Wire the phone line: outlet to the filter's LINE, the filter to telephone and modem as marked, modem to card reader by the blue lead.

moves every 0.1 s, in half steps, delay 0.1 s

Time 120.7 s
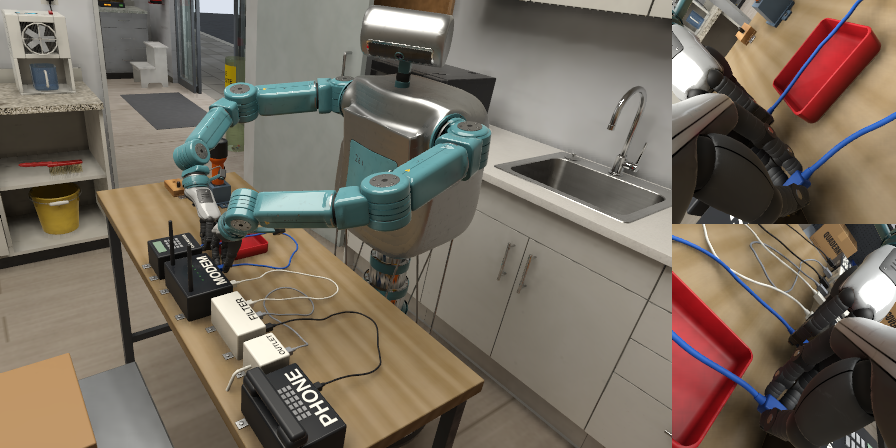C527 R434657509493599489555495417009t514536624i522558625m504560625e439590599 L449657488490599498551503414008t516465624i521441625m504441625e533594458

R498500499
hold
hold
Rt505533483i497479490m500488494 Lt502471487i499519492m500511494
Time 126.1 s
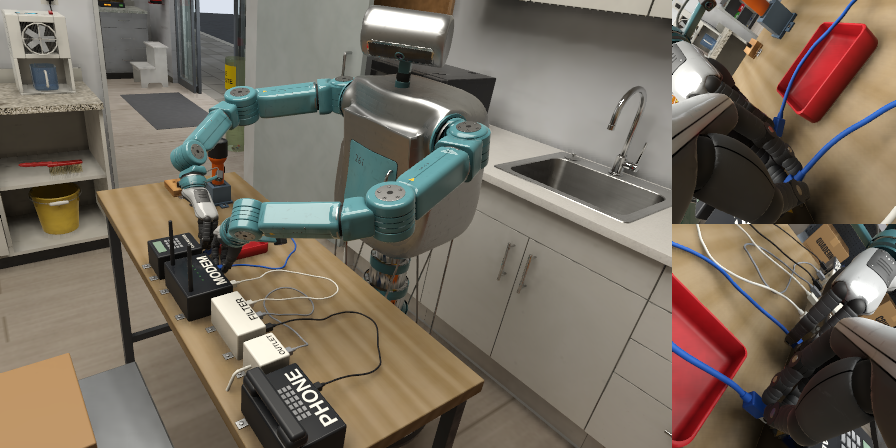C527 R433657509496599485555489417003t514539623i522556626m504557625e439593600 L449657487480598504547513412009t517464623i521441625m504438625e536599457

R507496504i499505499 L512484500t499508501i500493501m500496501e513488486
R506496501505496499500 L523468504t500502500i500499500e520474477
R501500498512490495500t500500501 L535454504t500499500e532466468
R501502494517484494500 L549444503497500498500
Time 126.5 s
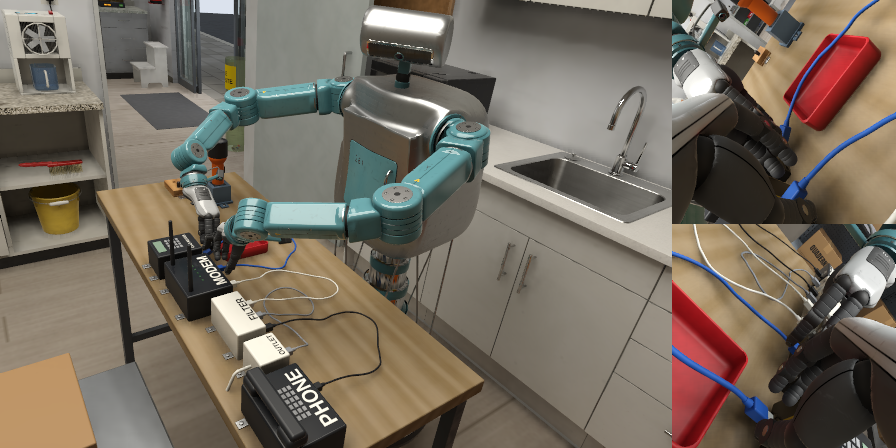C527 R434656509499599484556487418026t515526623i522567626m504566625e439593601 L451653487478597507546516413033t515477624i521429625m504430625e540597454

R500502493523482492500t501501501i499499500 L560444500495500497500t500499500
R500502493525480493500 L567444500496500495500
R501504494525480493500 L568452498494500494500
R501506494525480493500 L555464497494500494500
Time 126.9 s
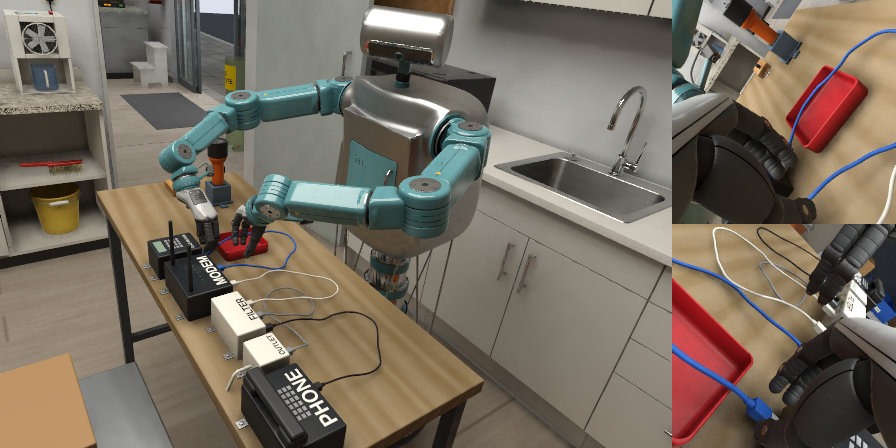C527 R435656509505600501567497425025t515527625i521567625m504567625e444593584 L465640487480598503547512413031t515476624i521430625m504430626e553586445

R500508493525482493500 L540474498496500495500
R500510496519486495500 L529482498498502496500
R503512499511492497500e566512418 L517490498
R504514505e542514452 L507496500
